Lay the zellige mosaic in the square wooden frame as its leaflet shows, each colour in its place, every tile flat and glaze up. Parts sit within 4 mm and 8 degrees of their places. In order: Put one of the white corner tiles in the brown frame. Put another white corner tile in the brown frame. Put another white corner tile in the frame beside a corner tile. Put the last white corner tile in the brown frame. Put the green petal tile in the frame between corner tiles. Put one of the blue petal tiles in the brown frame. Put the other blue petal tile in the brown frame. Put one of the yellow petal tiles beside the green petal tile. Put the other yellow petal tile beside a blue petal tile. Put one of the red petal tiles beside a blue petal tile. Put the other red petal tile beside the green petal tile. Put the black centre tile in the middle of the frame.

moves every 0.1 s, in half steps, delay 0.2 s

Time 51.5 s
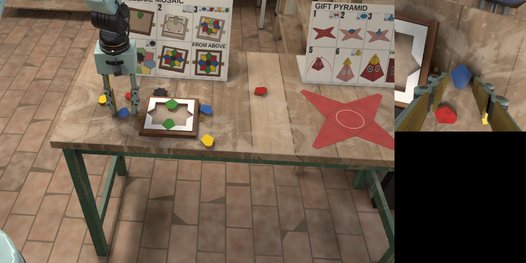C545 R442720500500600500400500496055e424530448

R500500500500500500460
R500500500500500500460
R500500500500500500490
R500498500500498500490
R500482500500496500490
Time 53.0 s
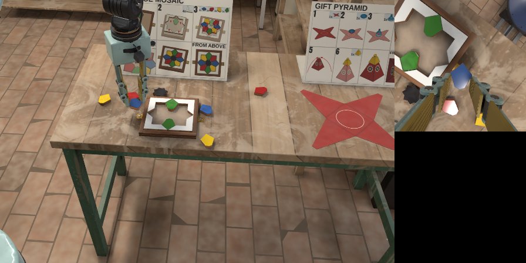C545 R454708498499600500411500455041e429523440

R552502493500464497500
R550502492500464497500
R549502493502462499500
R549502493500462500500
R550502492499464498500
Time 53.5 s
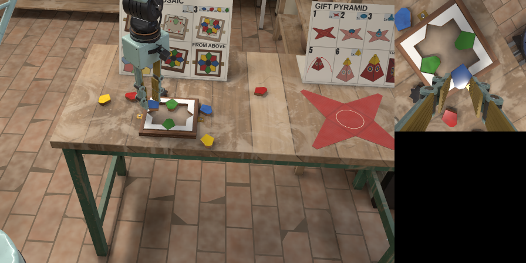C545 R467708496499600500432500426041e437525438

R550502495500464497500
R550502495500464497500
R549506493500464497500
R548508491500464497500
R545512494502466499500
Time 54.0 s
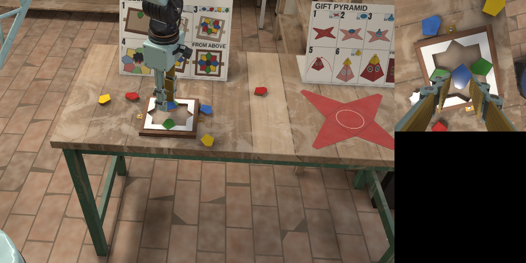C545 R481708495499600500462500407041e445528436

R537514495500470500500
R526516497499476498500
R513514500500484497500
R504510499500492497500
hold
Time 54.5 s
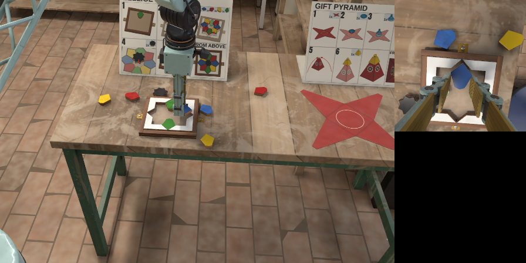C545 R491712493499600500491500400041e453532436

hold
R500500500
hold
R500502500
R500504500
R500514500
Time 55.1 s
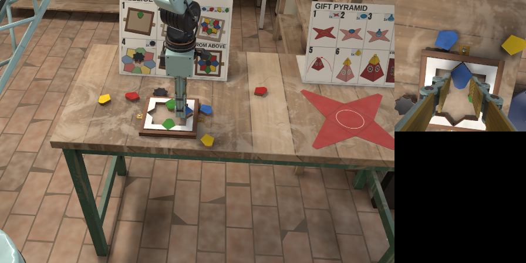C545 R492713493500600500495500400041e453533436

R500522500
R501522502
R501514502
R500506500
hold
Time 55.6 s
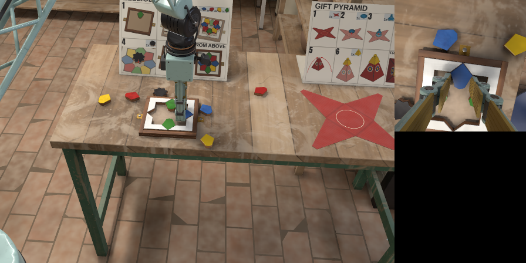C545 R492717493500600500495499400041e454535438

hold
hold
R500500500500500500510
R500500500500500500508
hold
hold
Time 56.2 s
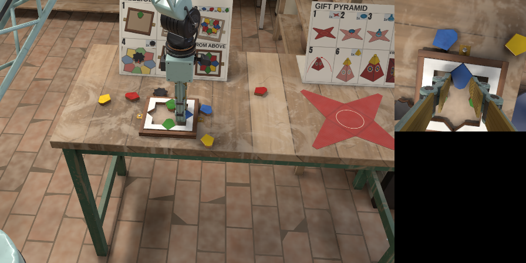C545 R492718493500600500495500400042e454536438

R500488500500502500500
R501466502500504500500
R523452509500510500507
R558454522500518500500
R581476531498524501500
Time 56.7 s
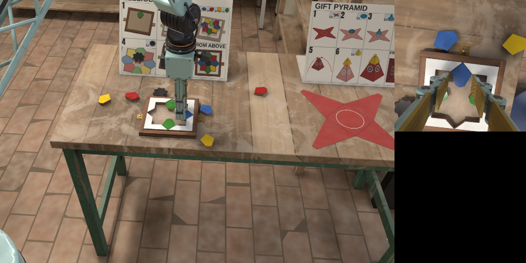C545 R493713494500600500492500400049e453534437

R586496535498524501500
R574512529500520500500
R552522519502516499500
R530520511503510497500
R512512505
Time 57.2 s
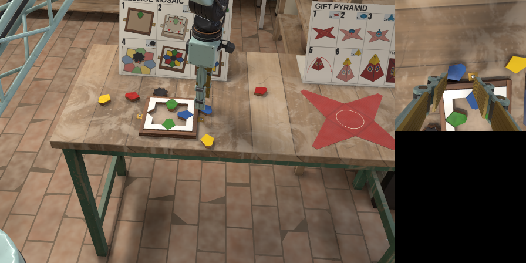C545 R512709501499600499473498404056e461539437

hold
hold
hold
R500520500
R498536501
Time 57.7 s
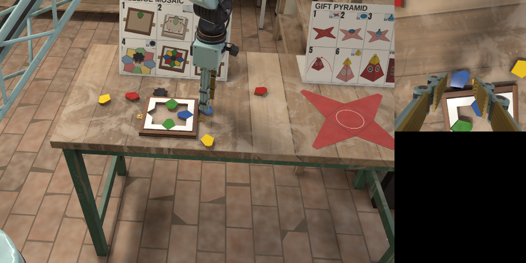C545 R514712502499600500470500404056e464542437

R498538501
R500524500
hold
R500504500
hold
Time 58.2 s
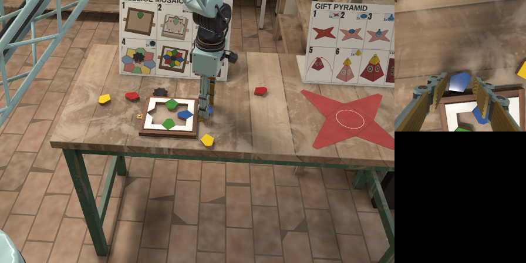C545 R514719502500600500470500404056e465546440

R500500500500498500460
R500500500500498500460
R500500500500500500460
R500500500500500500460
R501500502500500500490
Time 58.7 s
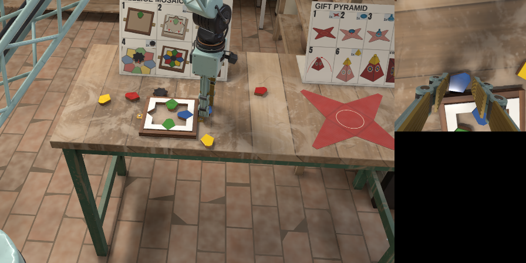C545 R514719502500600500471500404045e466547440

R500500500500500500490
R500490500500498500490
R500472500500496500500
R492456499500488500500
R475454495500474500500
R460464492500466500500
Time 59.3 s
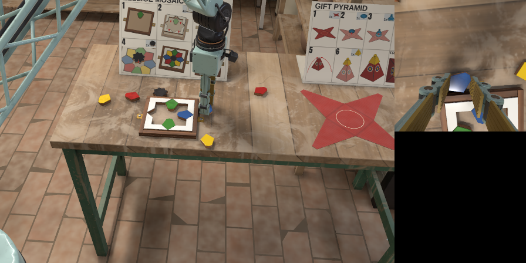C545 R514716503500600500473500404042e465545439

R448476491497464500500
R443490491497464500500
R440496490498464501500
R439498489500464503500
R441500489498464504500
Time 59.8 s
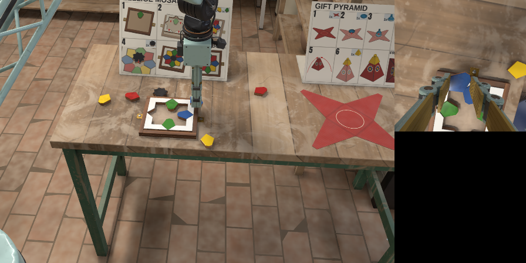C545 R503708501501600501502500400042e456535436

R440502488497464503500
R440504490498464501500
R440502490498464501500
R441504489498464501500
R441506489500464503500
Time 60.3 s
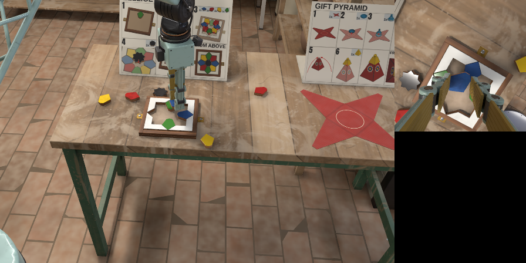C545 R487708497501600500536500407042e448530436

R448508491500468503500
R460512492500474503500
R473516496498480501500
R485512497498488501500
hold
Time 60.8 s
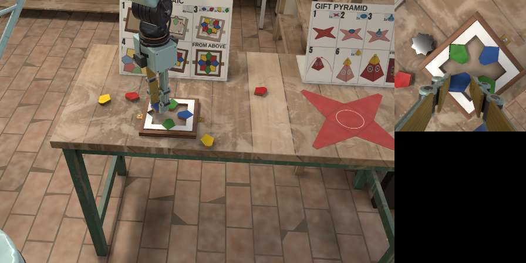C545 R473710495501600501563500422042e441527438

hold
hold
hold
R500502500
R497506500
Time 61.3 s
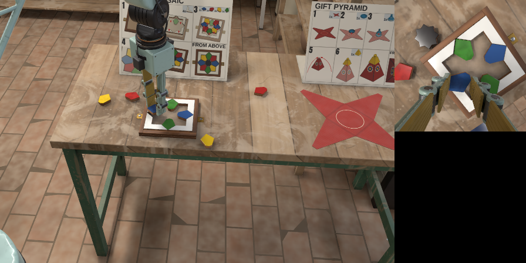C545 R471712494500600500567500426042e440528439

R497510500
R500512500
R500514500
R500512500
R500506500
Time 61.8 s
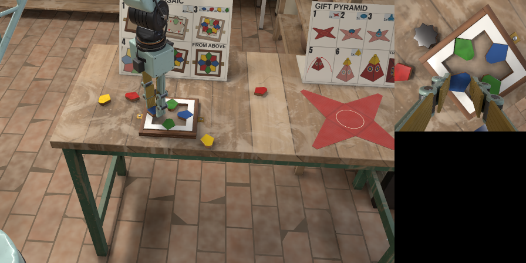C545 R471714494500600500567500426042e440529440

hold
hold
R500500500500500500510
R500500500500500500508
hold
hold
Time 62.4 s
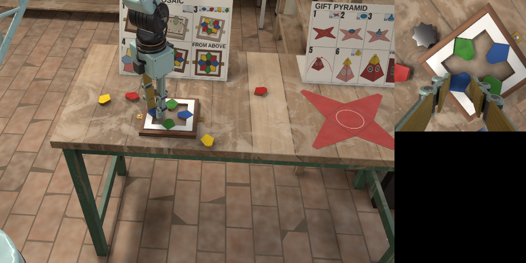C545 R470715494500600500567500426043e441530441

R498490501
R496472501
R476462509500500500509
R446466522
R422480534500498500500
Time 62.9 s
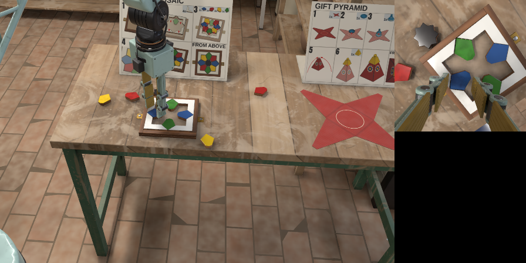C545 R470713495500600500567500426051e440528439

R414492538
R414500538498498501500
R411502538
R411504538500498503500
R411504538
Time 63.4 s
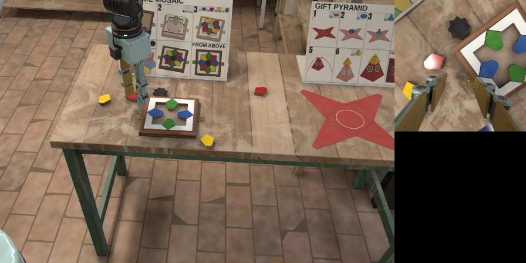C545 R451708503501600500568499426060e426524442

R417506535503498503500
R425508532
R439512527
R457516520500498503500
R476514509
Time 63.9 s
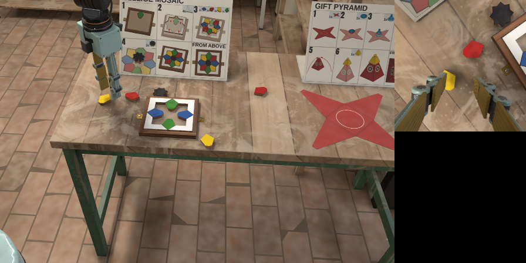C545 R428709512501600500569499427060e411526448

R490508503
hold
hold
hold
R502520499
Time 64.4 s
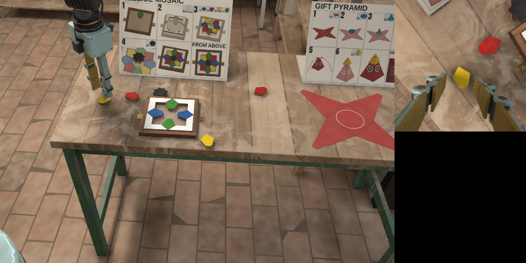C545 R422711515500600499569499428060e408528451

R502538499
R500538500
R500522500
hold
R500504500
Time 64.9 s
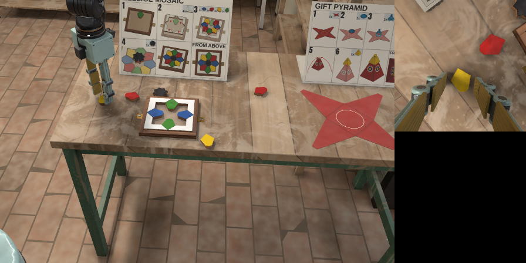C545 R422718515500600499569500428060e409532455

hold
R500500500502500499460
R500500500502500499460
R500500500500500500460
R500500500500500500460
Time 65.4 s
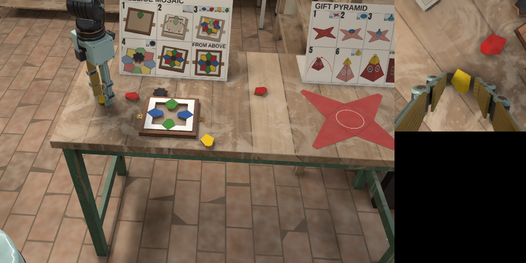C545 R422719515500600500569500428060e409533455

R500500500500500500460
R499500498500500500490
R500498500500500500490
R500480500500502500490
R506458498500506500500
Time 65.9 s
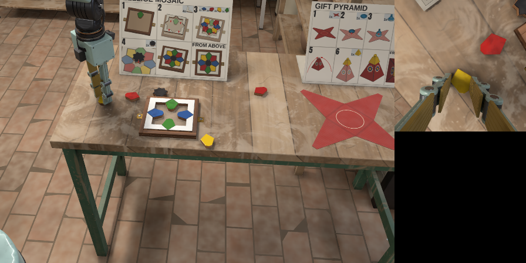C545 R422719514500600500569500428040e409533455

R532448486500520500500
R562452474498532501500
R583472465500538503500
R590488461498538501500
R593500461499538498500
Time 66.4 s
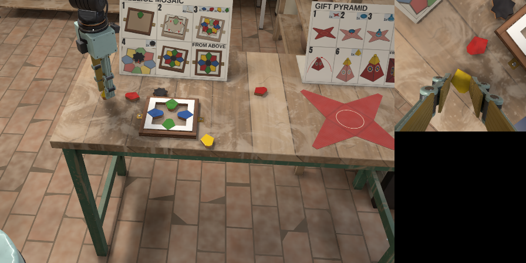C545 R428709512500600501559500419040e412526448

R593502461499540498500
R593502459497540497500
R593502459497538497500
R593502459497538497500
R593502459500538497500
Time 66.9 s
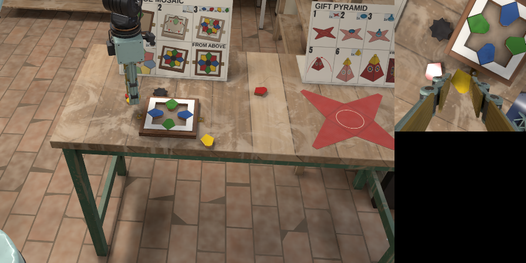C545 R453708501499600501525501403040e429525441

R592504460500538497500
R592504460497538497500
R585506465497538497500
R575510468497538497500
R555514475499538496500
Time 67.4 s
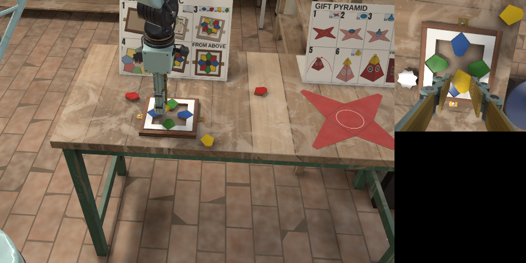C545 R478708491499600501489501401040e445526434

R535518486499542496500
R516512494499552496500
R504506499499564498500
R498500501499572498500
R498500501500576500500
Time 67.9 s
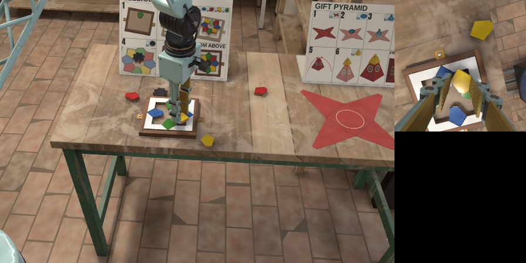C545 R492712485499600500450500413040e454529432

R498498501500570500500
R500498500500556500500
R500500500500534500500
R500502500500514500500
R500500500
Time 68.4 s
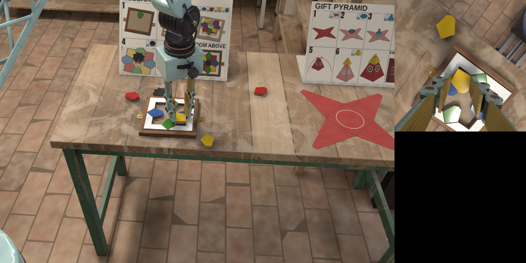C545 R492712485500600500408500460040e453529432

hold
hold
R500502500
R502504499
R502510499
R500512500
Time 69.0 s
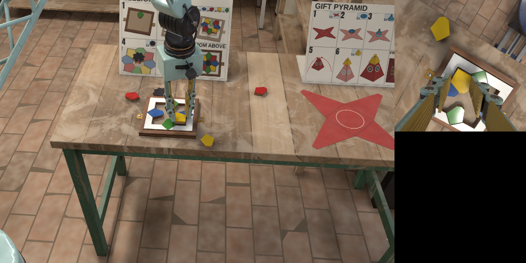C545 R492712485500600500406500466040e453529432

R500514500
R500510500
R500506500502502499500
hold
hold
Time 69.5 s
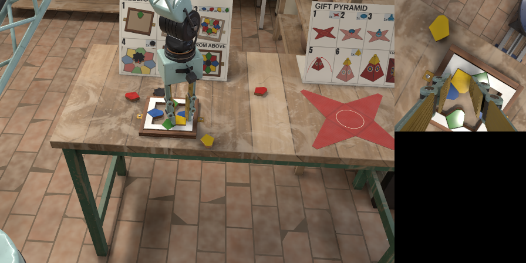C545 R492715485500600500406500466040e454531433

R500500500500500500510
R500500500498500501508
hold
hold
R500496500
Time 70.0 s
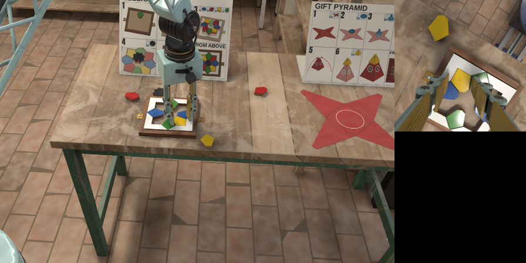C545 R492715485500600500406500467050e454531433

R502482499502496499500
R506466495502492499513
R520464480500482500500
R539474465498472501500
R550488453498466501500
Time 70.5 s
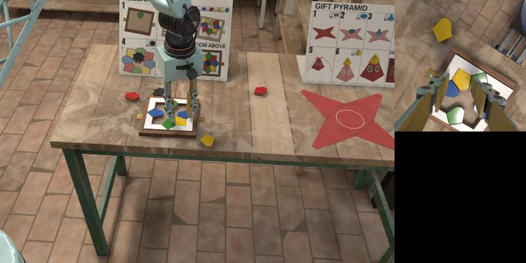C545 R493710484501600501407501463051e453528431

R553494451500464500500
R551502452500464500500
R551504452499466498500
R547508456499470498500
R540512461499472498500
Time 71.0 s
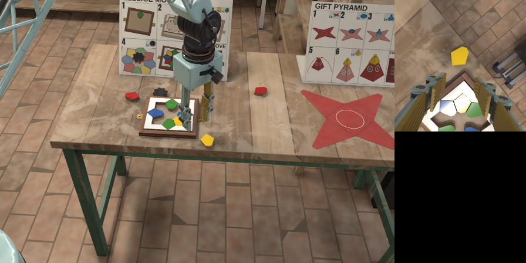C545 R506708472500600501424500435062e461526422

R529516473499478498500
R519514482499486498500
R509510492499492498500
hold
hold
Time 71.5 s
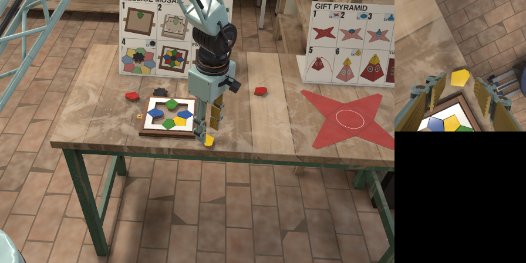C545 R514711464499600501439500421062e468528418

hold
R498518501
R498536501
R500538500
R500522500
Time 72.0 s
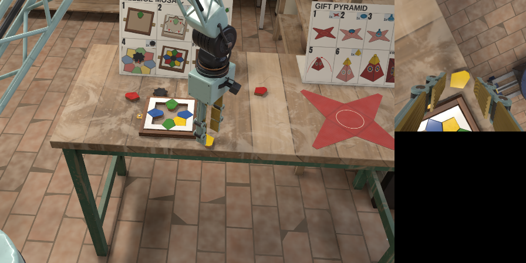C545 R514714464500600501440500420062e469529419

R500508500
R500504500
hold
R500500500500500500460
R500500500500500500460
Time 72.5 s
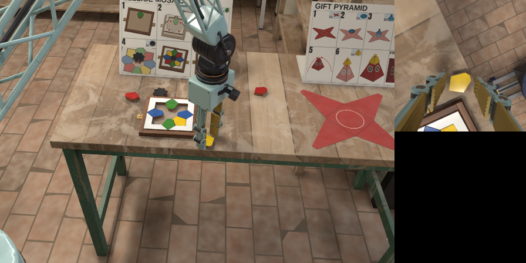C545 R514719464500600501440500420062e471533421

R500500500500500500460
R500500500500500500460
R500500500500500500460
R500500500500500500490
R500498500500500500490
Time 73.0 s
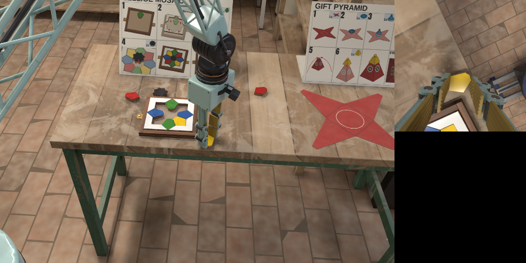C545 R514719464500600501440500420043e471533421

R500480500500498500490
R495458504499494498500
R474448525499486498500
R450452550498476501500
R433472566498470501500
